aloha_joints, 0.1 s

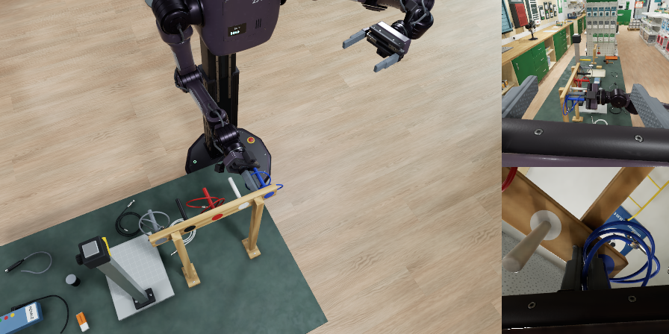R joints -5 -5 -1 111 1 -17 -51, 628 -199 1199, 100 0 0, 0 71 -70, 5. L joints 53 67 -24 103 -48 50 -112, 502 167 1473, 14 -99 -7, -98 -13 -12, 110. Torso joints 915. Base. Camera 1031 -470 2174, -42 26 -87, 44 89 5
[0.927, 1.161, -0.417, 1.803, -0.837, 0.871, -1.961, 1.00, -0.083, -0.096, -0.024, 1.945, 0.021, -0.291, -0.882, 0.04, 0.915, 0.000, 0.000, 0.000]

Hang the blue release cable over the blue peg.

[0.927, 1.161, -0.417, 1.803, -0.837, 0.871, -1.961, 1.00, -0.084, -0.095, -0.023, 1.949, 0.020, -0.295, -0.882, 0.41, 0.915, 0.000, 0.000, 0.000]
